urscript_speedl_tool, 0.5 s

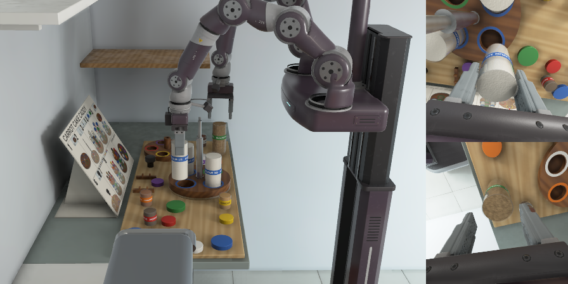R 35 629 1839, 0 100 0, -100 0 4, 68. L -96 620 1488, -1 100 0, 2 0 -100, 54. Base. Camera 798, 0 37 93, 100 -1 0

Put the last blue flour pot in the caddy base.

speedl(in_tool([-0.001, 0.001, 0.000, 0.00, 0.00, 0.00]), a=5) # right
rq_move(71) # right
speedl(in_tool([0.027, -0.032, 0.008, 0.00, 0.00, 0.00]), a=5) # left
rq_move(135) # left
set_base([0.000, 0.000, 0.000])
